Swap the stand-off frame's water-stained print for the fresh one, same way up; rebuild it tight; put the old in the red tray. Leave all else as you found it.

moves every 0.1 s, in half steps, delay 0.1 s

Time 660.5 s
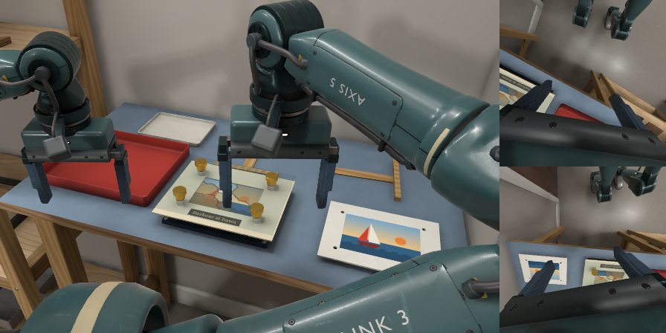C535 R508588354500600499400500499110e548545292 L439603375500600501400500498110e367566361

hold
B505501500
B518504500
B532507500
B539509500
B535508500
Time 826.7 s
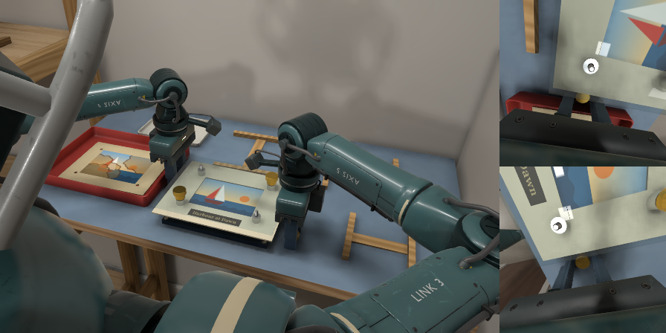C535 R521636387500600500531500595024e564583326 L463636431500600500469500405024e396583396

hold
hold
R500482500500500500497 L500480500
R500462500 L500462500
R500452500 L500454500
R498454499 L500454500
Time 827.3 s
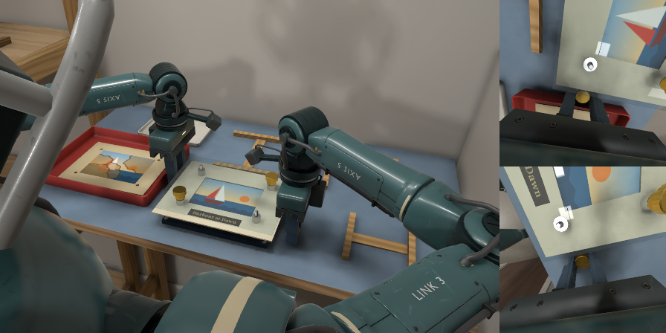C535 R521631387500600500531500595024e564580326 L463631431500600500469500405024e396580397

R499454502 L500454500
R500458500500494500500 L500456500500494500500
R500470500500470500500 L500470500500456500500
R500482500498444499500 L500482500500418500500
R497484501498432499500 L500486500500400500500
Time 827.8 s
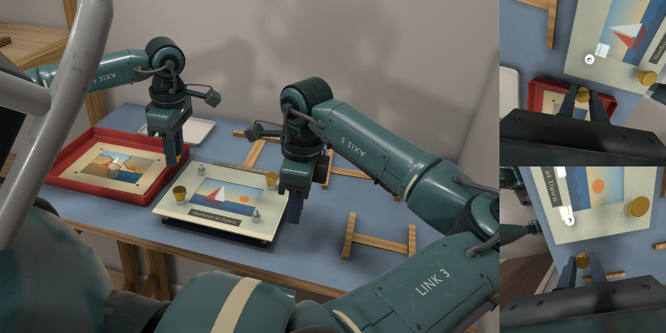C535 R521621387500600500516500599024e564577327 L463621430500600500491500400024e397575397

R497480501500430500500 L502482501500398500500
R492482504500430500500 L509482499499396502500
R485488506500430500500 L514486496499396502500
R478494508500430500500 L520492496500396500500
R474496508500430500500 L521496494500396500500
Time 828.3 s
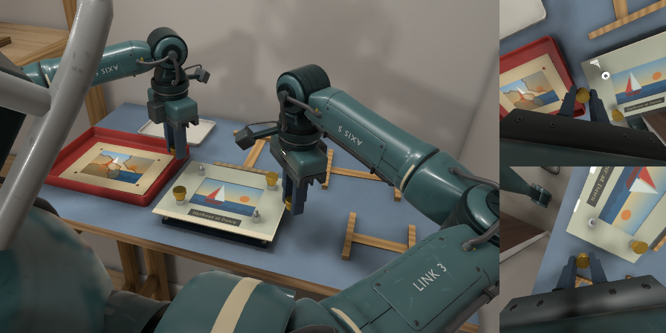C535 R518617388500600500452500588024e562575329 L465617430500600500577500436024e400573396

R474498508500430500500 L523498493500396500500
R474498508500430500500 L525498496500396500500
R474500508498430499500 L525498496499396502500
R472500509498430499500e486492516 L523500493499396502500
R472500509500430500500 L523500493500396500500
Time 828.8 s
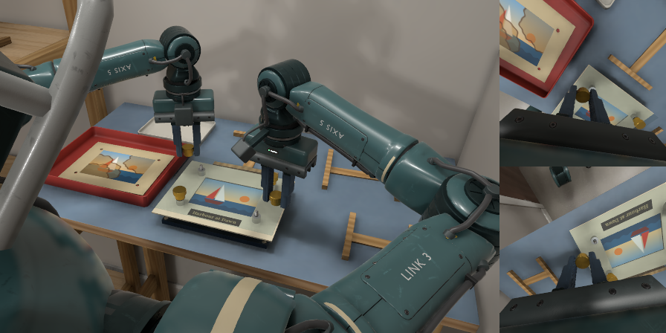C535 R511617391500600500408500539024e558575335 L472616429500600500596500528024e406573395

R474498508500430500500 L523500495500396500500
R474498508500430500500 L523498495500398500500
R476498509500430500500 L523498495499396502500
R481498506500430500500 L516498495499396502500
R491498503500436500500 L509500497500404500500
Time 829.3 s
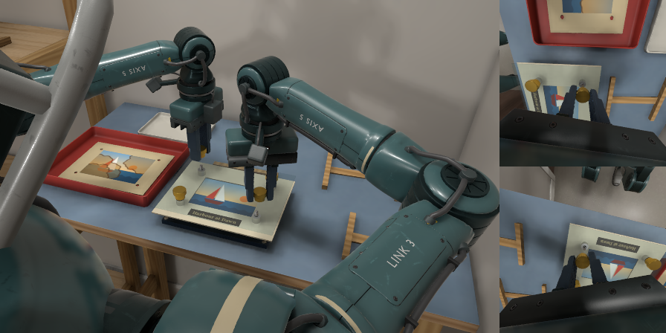C535 R504616393500600500404500474024e554574339 L478616427500600500530500595024e412573394

R496500501500460500500 L504500499500440500500
R497500501
L500500500500498500500
hold
R500500500500500500500
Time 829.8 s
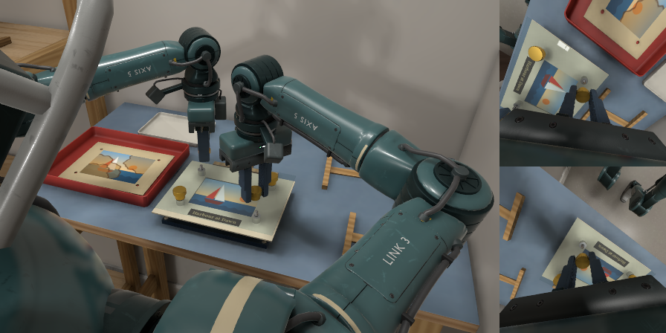C535 R503616393500600500413500451024e554575339 L479616427500600500494500600024e413573394

L500500500500500500500
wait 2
R503512491 L494512500
R506522483 L489524501
R504524487 L489526501
R503520492 L496520501
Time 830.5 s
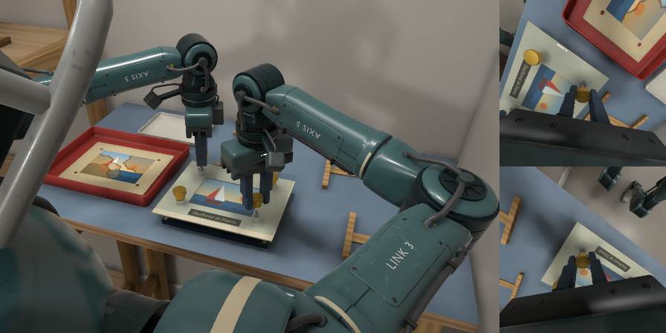C535 R504620391500600500413500451024e555576337 L477620427500600500494500600024e410575394

R501516496 L497516501
R501512498 L499512502
R500508500 L500506500
hold
hold
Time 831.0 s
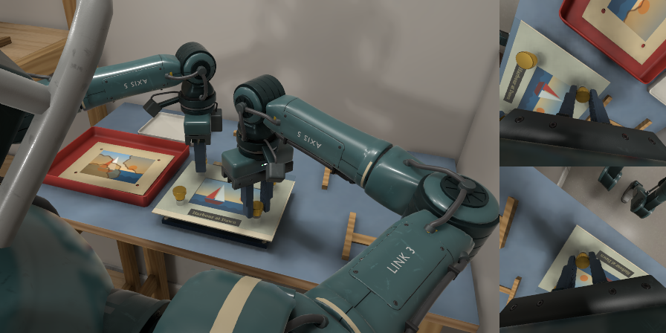C535 R504623391500600500413500451024e556578337 L477623427500600500494500600024e410576394

R500502500500550500500 L500502500500548500500
R500504500500600500500 L500504500500598500500
R500504500500618500500 L500506500501618498500
R500504500500616500500 L499506502501618498500
R500504500500620500500 L499504502500620500500
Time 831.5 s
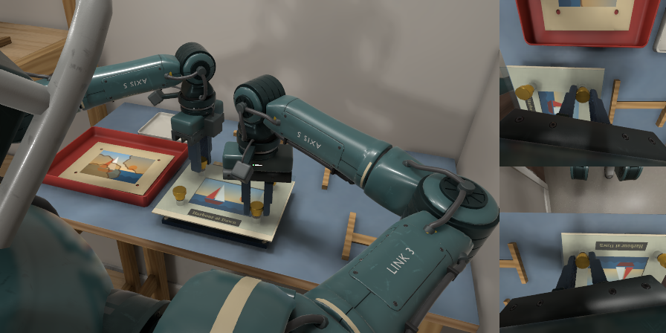C535 R504623391500600500404500530024e556578337 L477623427501600500568499573024e410576394

R500504500502618501500 L501504503500618500500
R498504499502620501500e503498497 L501504503500620500500
R498504499500618500500 L501504503500620500500
R498504499500620500500 L502504501501620498500
R498504499502620501500 L502504501501618498500
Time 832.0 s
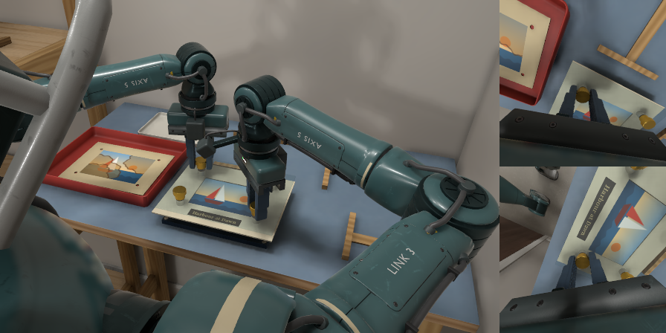C535 R504623390501600500485500599024e556578337 L477623427500600500596500471024e410575394

R498504499502618501500 L502504501501618498500
R498504499499618502500 L502504501501620498500
R497504501499618502500 L502504501501618498500
R497504501502618501500 L502504501501618498500
R499504502502620501500e503496497 L502504501501620498500
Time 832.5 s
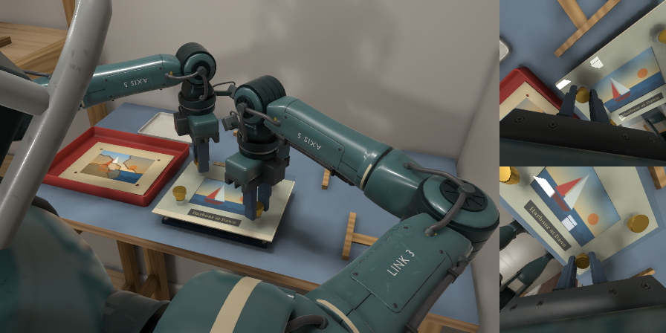C535 R504623390500600500582500557024e556579337 L477623427500600500516500401024e410575394

R499504502500618500500 L503504499500618500500
R499504502500618500500 L503504499500618500500
R499504502502620501500 L503504499501620498500
R499504502502620501500 L503504499501618498500
R499504502500620500500 L501504498500620500500
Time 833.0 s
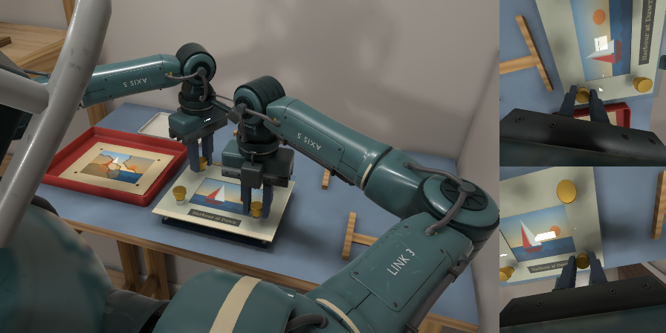C535 R504623390500600500592500461024e556579337 L477623427500600501425501434024e410574394

R499504502500618500500 L501504498500620500500
R499504502502618501500 L501504498498618499500
R500504500502620501500 L501504498498620499500
R500504500500612500508e500496500 L501504498500612500508
R500504500500572500500 L501504498500570500500
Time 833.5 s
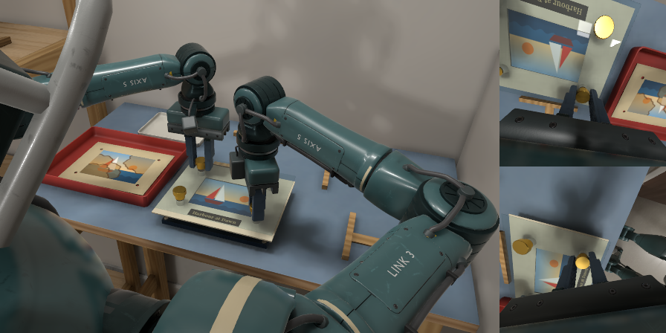C535 R504623390500600500496500400027e556579337 L477623427500600500412500547024e410574394

L501504498500524500500
L500502500500504500500
R502498501500492500500 L500498500500492500500
R502494501500450500500 L500494500500450500500
R500490500500406500500 L502488501500406500500
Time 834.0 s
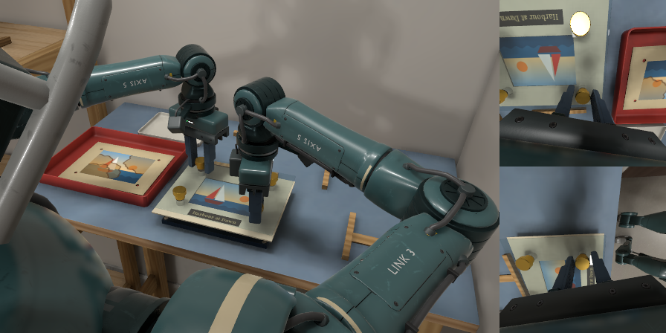C535 R504624390500600500492500400032e556579337 L477623427500600500413500550032e409574394

R500492500498386499500 L501490503500386500500
R500496500498382499500 L500496500500382500500
R500500500500380500500 L500500500500380500500
R500500500500380500500 L500500500498380499500
R500500500498380499500 L500500500498380499500
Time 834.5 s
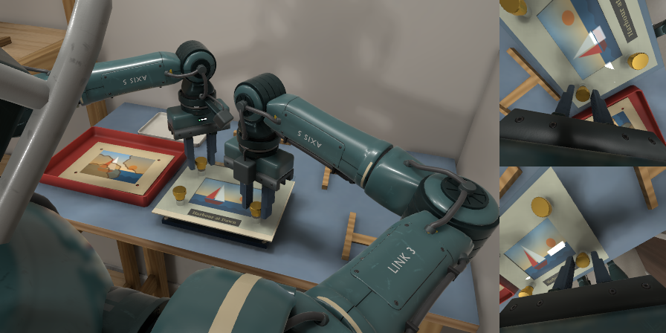C535 R504622390500600500589500455032e556578337 L477622427500600500421500439032e410573394

R500500500498380499500 L499502502499380502500
R498500499500382500500 L499502502499382502500e504508499
R500500500500382500500 L501500498500382500500
R500500500500382500500 L500498500500382500500
R499498502500380500500 L500498500499380502500
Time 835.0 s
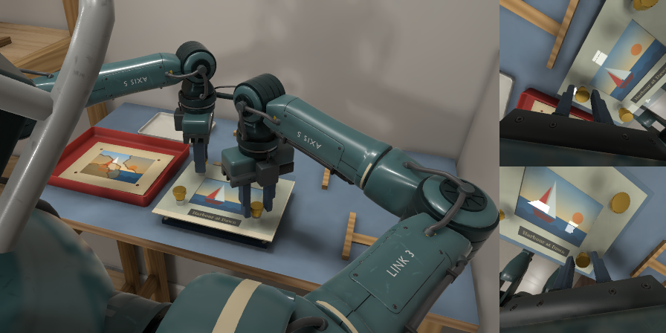C535 R504622390500600500579500561032e556579337 L477622427501600500521500402032e410574394

R500502500498382499500 L500500500499382502500
R500502500498382499500 L500502500500382500500
R500500500499382502500e500494500 L500502500500382500500
R500500500499380502500 L500500500499380502500
R502500501500380500500 L500500500499380502500
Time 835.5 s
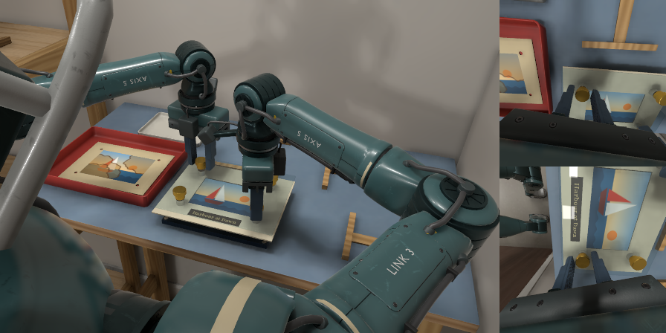C535 R504622390500600500479500598032e556578337 L477622427500600500597500477032e410574394

R500500500500382500500 L500500500499382502500
R500500500498382499500 L500500500500382500500
R500500500498382499500 L500500500500382500500
R500500500500382500500 L498500499499382502500
R500500500500382500500 L500500500499382502500
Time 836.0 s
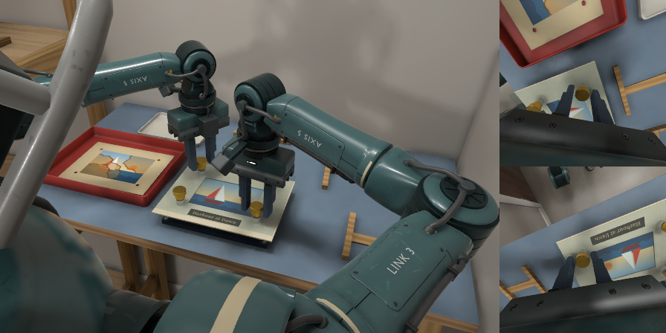C535 R504622390500600499406500535032e556578337 L477622427500600500572500569032e410574394

R500500500500380500500 L500500500500380500500
R500500500500388500489 L500500500500388500489e499510502
R500500500500432500500 L500500500500432500500
R500500500500476500500 L501502498500476500500
hold
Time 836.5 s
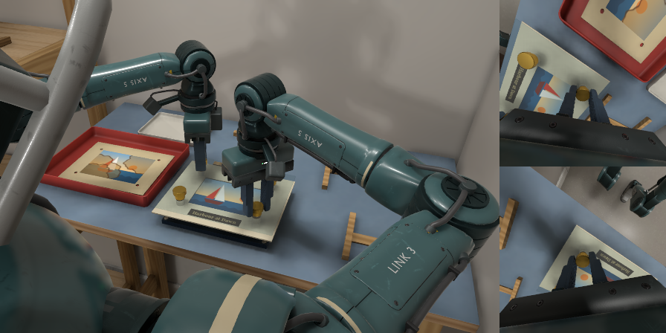C535 R504622390500600500413500451024e556578337 L477622427500600500493500600024e410576394

R500502500500508500500 L500502500500508500500
R500502500500550500500 L502502501500550500500
R500502500500594500500 L502502501500594500500
R500502500500614500500 L502502501500616500500
R500502500500618500500 L500502500500618500500
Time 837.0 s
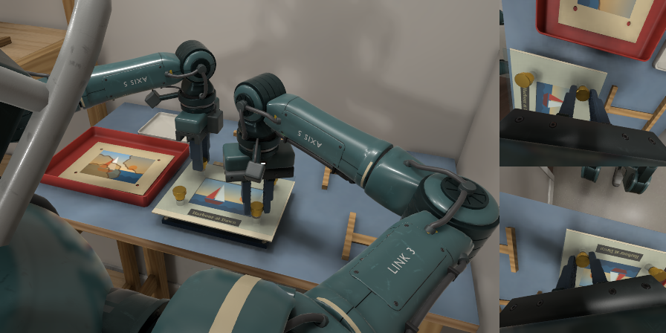C535 R504622390500600500400500507024e556578337 L477622427500600500549500587024e410575394

R500502500500620500500 L502502501501622498500
R500502500500618500500e499494502 L502502501501620498500
R500502500500618500500 L502502501500618500500
R500502500500620500500 L502502501500620500500
R500502500502618501500 L502502501501618498500
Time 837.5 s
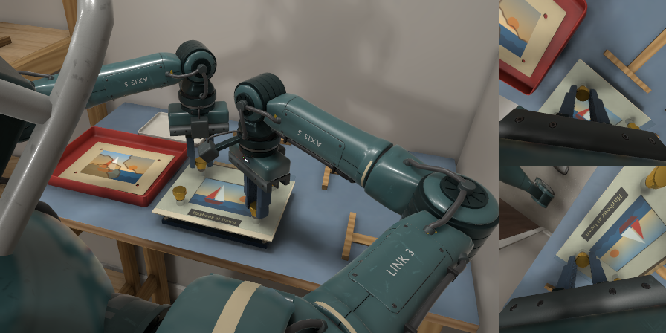C535 R504622390500600499463501593024e556578337 L477622427500600500600500493024e410575394

R500502500503618499500 L502502501501618498500
R500502500500620500500 L502502501501620498500
R500502500500620500500 L502502501501620498500
R499502502502620501500 L502502501501620498500
R499502502502618501500 L502502501501618498500
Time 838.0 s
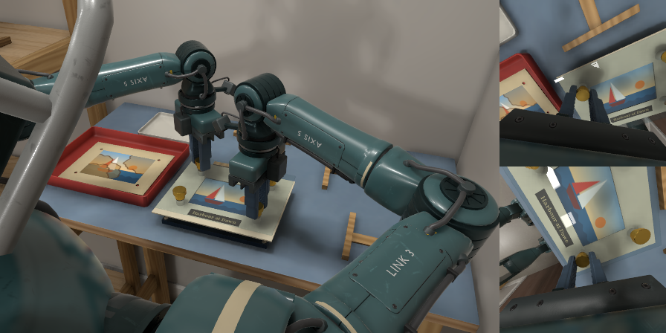C535 R504622390500600500568500574024e556578337 L477622427500600500537500407024e410575394

R499502502502620501500 L502502501498620499500
R499502502500618500500 L502502501498618499500
R499502502500620500500 L502502501501620498500
R499502502501620498500 L502502501501620498500
R499502502503618499500 L502502501500620500500
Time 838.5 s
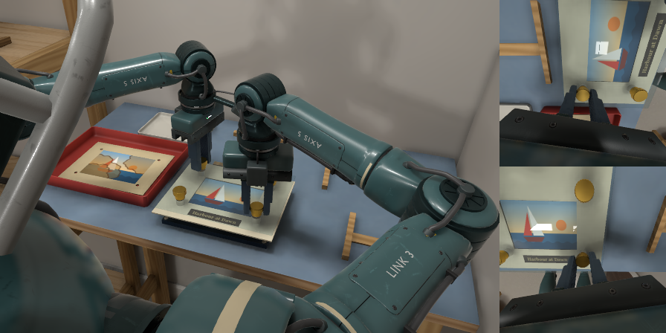C535 R504622390500600499596500471024e556579337 L477622427500600500433500426024e410575394

R499500502502618501500e500494500 L502502501500618500500
R500500500502620501500 L502502501501618498500
R500500500502618501500 L502502501499618497500
R500500500500620500500 L502502501498620499500
R500502500500610500500 L502500501500610500500
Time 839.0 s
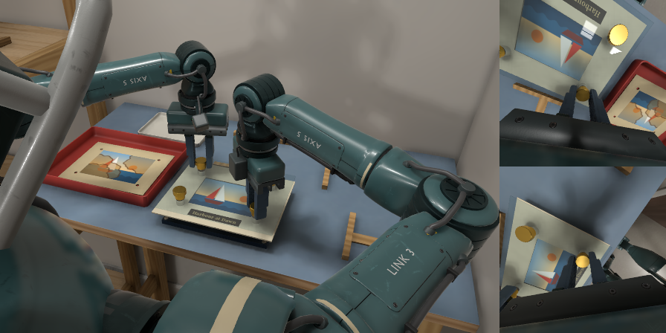C535 R504622390500600500527500404024e556579337 L477622427500600500401500517024e410574394

R500500500500570500500 L502500501501570498500
R500500500500524500500 L502500501501524498500
hold
L502500501500500500500
hold
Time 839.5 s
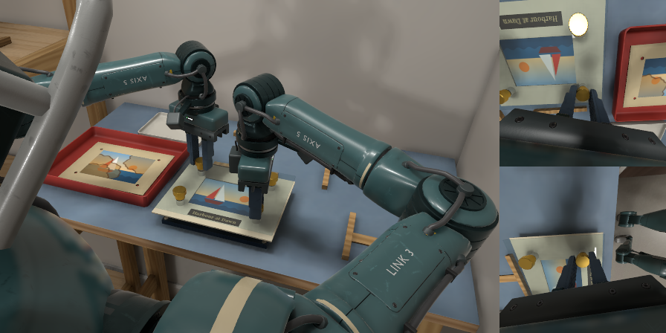C535 R504622390500600500485500401024e556579337 L477622427500600500418500557024e410574394

hold
R500500500500500500510 L502500501500498500508
R500500500500500500508
L500500500
hold
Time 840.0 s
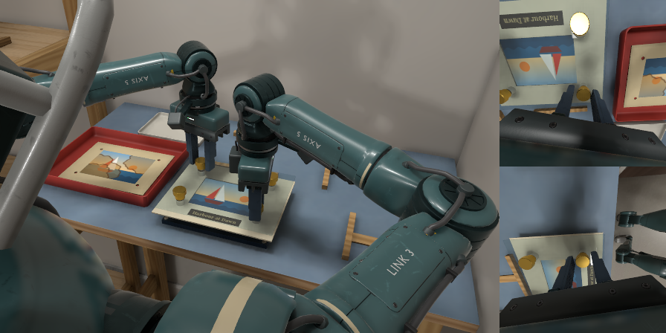C535 R504622390500600500485500401032e556579337 L478622427500600500417500556032e410574394

R500500500500492500500 L498500499500492500500
R500500500500450500500 L500500500500450500500
R500500500499406502500 L500500500500406500500
R502502501499386502500 L500500500500386500500
R502502501500382500500 L500500500500382500500
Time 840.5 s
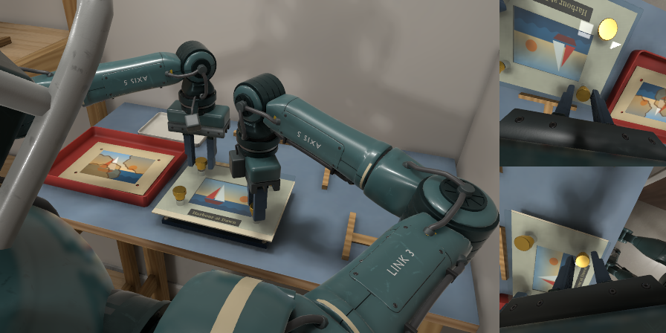C535 R504622390500600500542500409032e556579337 L477622427500600500400500501032e410574394

R500500500501382498500 L500500500499382502500
R500500500500382500500 L500500500499380502500
R500500500498380499500 L500500500500380500500
R500500500498382499500 L500500500500382500500
R498500499500380500500 L500500500500382500500
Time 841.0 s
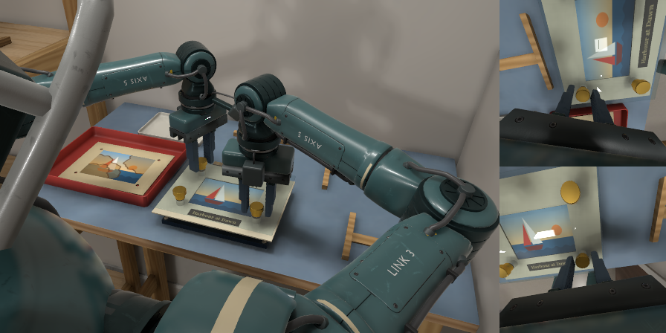C535 R504622390500600500599500488032e556579337 L477622427500600500446500416032e410574394

R500500500500382500500 L500500500499382502500
R500500500500382500500 L500500500499380502500
R500500500500382500500 L500500500500382500500
R500500500500380500500 L500500500500382500500
R500500500498382499500 L500500500500382500500
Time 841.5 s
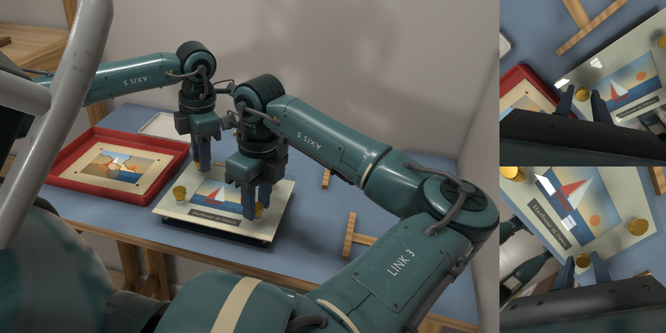C535 R504622390500600500545500589032e556579337 L477622427500600500561500421032e410574394

R500500500498382499500 L500500500499380502500
R500500500498382499500 L500500500499382502500
R500500500500382500500 L500500500500382500500
R500500500500380500500 L500500500500380500500
R500500500498380499500 L500502500499380502500
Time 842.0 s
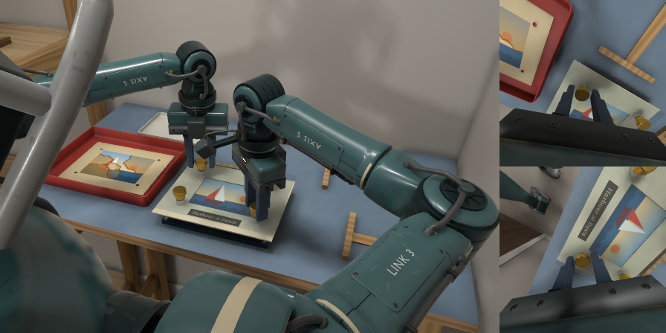C535 R504622390500600500439500579032e556579337 L477622427500600500598499521032e410574394

R500500500498382499500 L500500500499382502500e504510499
R500500500498382499500 L500500500500382500500
R500500500500382500500 L500500500500382500500
R500500500499382502500 L500500500500382500500
R502500501498388499489e500492500 L500500500500388500489
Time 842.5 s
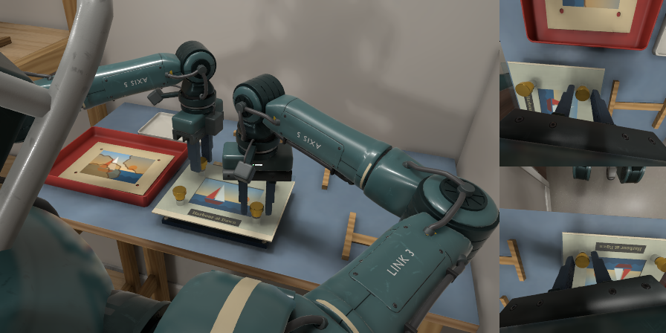C535 R504622390500600500400500491032e556579337 L477622427500600500535500594032e410576394

R502500501498430499500 L500500500500430500500
R500498500500476500500 L500500500500476500500
R500500500
R500500500500508500500 L500500500500508500500
R500500500500550500500 L500502500500550500500
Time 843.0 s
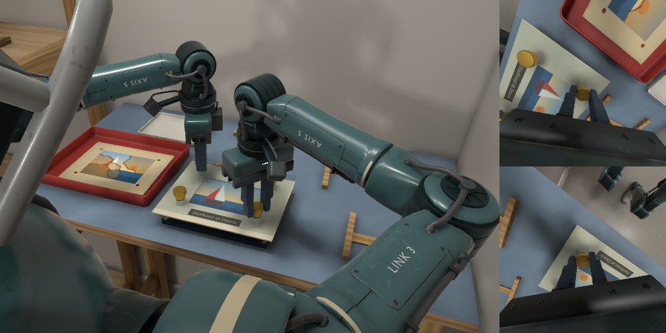C535 R504622390500600500412500453024e556578337 L477622427500600501495499600024e410576394

R500500500500596500500 L500502500500596500500
R500500500502616501500 L500502500500616500500
R500500500502618501500 L500502500500618500500
R500500500500618500500 L499502502500618500500
R500500500500620500500 L499502502500620500500
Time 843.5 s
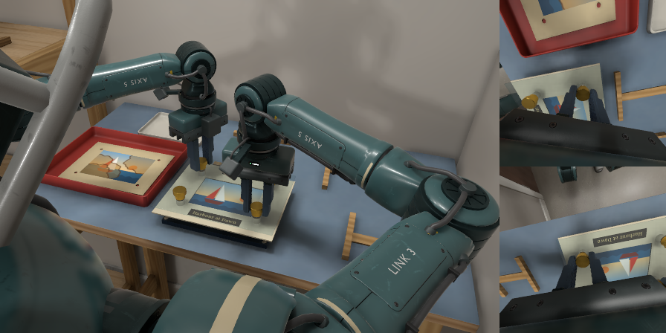C535 R504622390500600500414500550024e556579337 L477622427500600500583500556024e410575394

R498500499500618500500 L499502502501618498500
R498500499500618500500e499492502 L501502503501618498500
R500500500500618500500 L501502503501618498500
R500500500502618501500 L501502503501618498500
R500500500502618501500 L502500501501618498500
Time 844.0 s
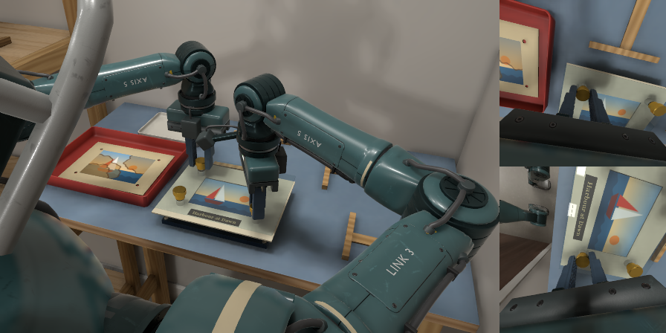C535 R504622390500600500508500600024e556578337 L477622427500600500587500450024e410575394

R500500500500618500500 L502500501501618498500
R500500500500618500500 L502500501501618498500
R500502500502620501500 L502500501501620498500
R500502500502618501500 L502500501501618498500
R500502500500618500500 L502500501501618498500
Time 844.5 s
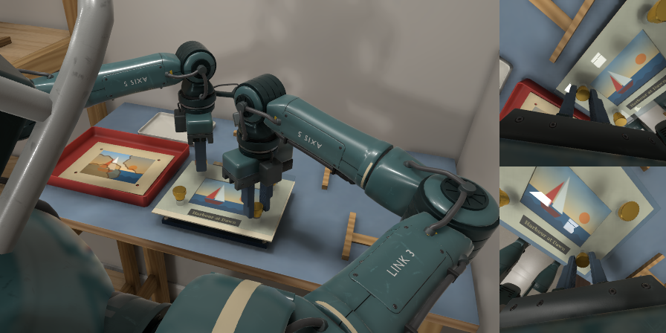C535 R504622390500600500588500547024e556578337 L477622427500600500504500400024e410575394

R500500500500618500500 L502500501501618498500
R500500500500620500500 L503500499501620498500
R500500500500618500500 L503500499500620500500
R500500500500620500500 L503500499500620500500
R500500500500620500500 L503500499500618500500
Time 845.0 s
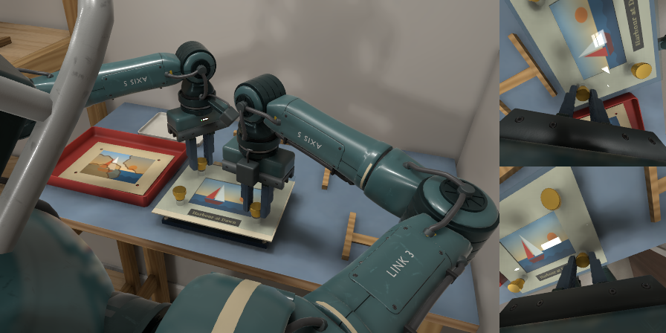C535 R504622390500600500574500432024e556579337 L477622427500600500407500462024e410574394

R500502500501618498500 L503502499499618497500
R500502500501620498500e500494500 L503502499499620497500
R500502500502610501508 L501502498500610500510
R500500500502570501500 L501502498500570500508
L500500500500526500500
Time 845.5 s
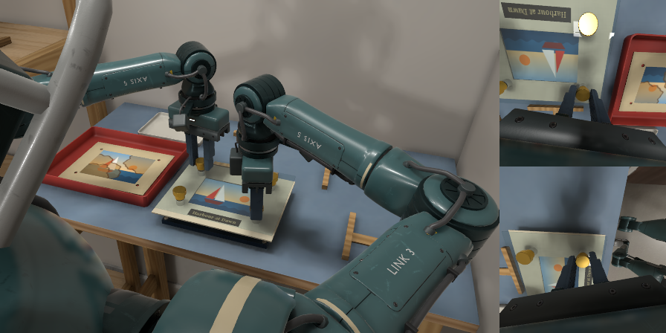C535 R504623390500600500486500401032e556579337 L477623427500600500416500555032e410574394

L499498502
R500500500500492500500 L499498502500492500500
R500500500498450499500 L500500500500450500500
R500500500498406499500 L500500500500406500500
R500500500500386500500 L500500500500386500500
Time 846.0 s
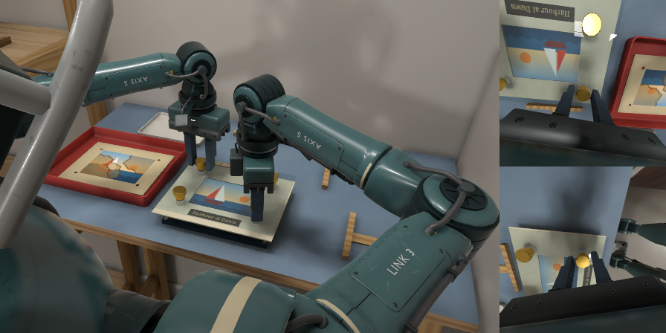C535 R504623390500600500521499402032e556579337 L477622427500600500403500523032e410574394

R500500500500382500500 L500500500500380500500
R500500500500380500500 L500500500500380500500
R500500500498380499500 L500500500500380500500
R500500500498382499500 L500500500500382500500
R500500500500380500500 L500500500500382500500
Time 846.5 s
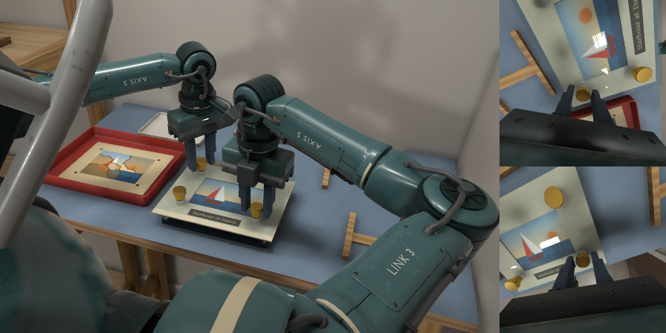C535 R504623390500600500594499465032e556579337 L477622427500600500428500430032e410574394

R500500500499380502500 L500500500498380499500
R500500500498382499500 L500500500498380499500
R500500500500382500500 L500500500499382502500
R500500500500380500500 L500500500499382502500
R500500500500380500500 L500500500499382502500
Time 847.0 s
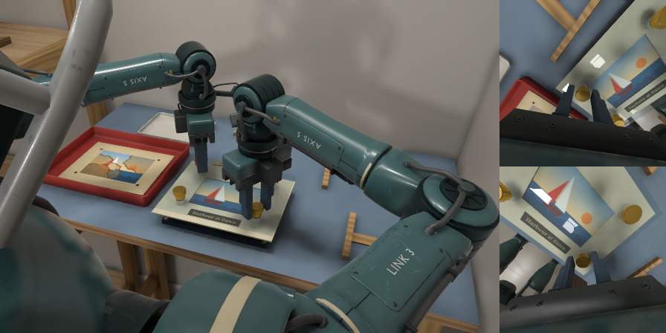C535 R504623390500600500563500577032e556579337 L477622427500600500542500409032e410574394

R500500500498382499500 L500500500500382500500
R500500500498382499500 L500502500500382500500
R500500500500382500500 L500500500499382502500
R500500500500382500500 L500500500499380502500
R500500500498382499500 L501500498500380500500
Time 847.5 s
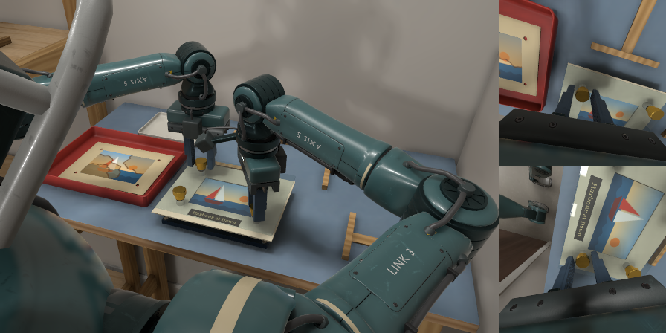C535 R504623390500600500458500591032e556579337 L477622427500600500600500499032e410574394

R500500500498382499500e497502501 L500500500500382500500e500508500
R500500500498380499500e500496500 L499500502499382502500
R500502500500382500500 L500500500499382502500
R500500500499382502500 L500500500500382500500
R500500500498382499500 L500500500500380500500
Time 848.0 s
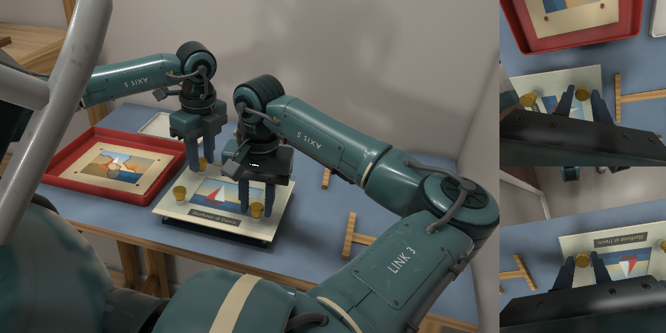C535 R504623390500600500400500502032e556578337 L477622427500600500545500589032e410575394

R502500501498390499489 L500500500499390502489
R500500500500432500500 L500500500499432502500
R500500500500476500500 L500500500500476500500
hold
hold
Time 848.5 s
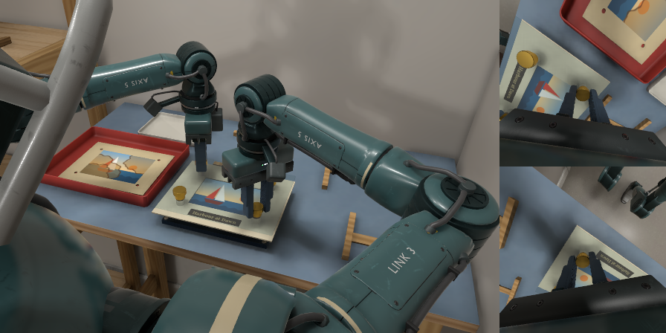C535 R504623390500600500413500451024e556578337 L477622427500600500493500600024e410576394

hold
R500500500500550500500 L500500500500550500500
R500500500500600500500 L500500500501600498500
R500500500502616501500 L500500500501616498500
R500500500502618501500 L500500500500618500500
R500500500500618500500 L500500500500618500500
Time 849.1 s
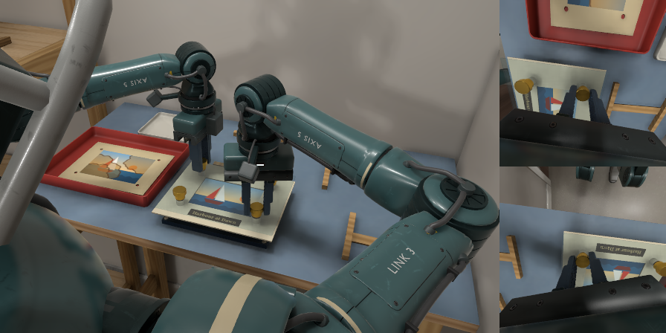C535 R504623390500600500402500519024e556579337 L477623427500600500559500581024e410575394

R500500500500618500500e499492502 L499500502501618498500
R500500500500620500500 L499500502501620498500
R500500500500620500500 L501500503501620498500
R500500500502618501500 L501500503503618499500
R500500500502620501500 L501500503503620499500
